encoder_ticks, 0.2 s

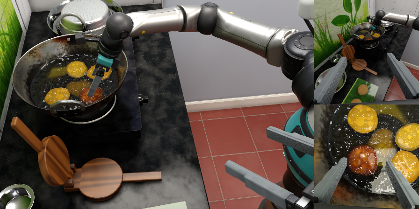R joints 78 56 -67 80 -112 79 31, 554 -347 210, 42 -6 -90, -16 -99 0, 77. L joints 65 86 -6 129 -49 66 4, 275 143 520, 50 -77 -39, -84 -55 1, 80. Torso joints 355. Camera 444 385 915, -8 -66 -75, -99 12 0
2933,2686,1283,2963,777,2951,2402,77,2785,3024,1978,3520,1496,2799,2089,80,355

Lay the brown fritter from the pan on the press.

2914,2675,1277,2941,766,2922,2397,77,2783,3027,1980,3520,1498,2797,2087,80,355
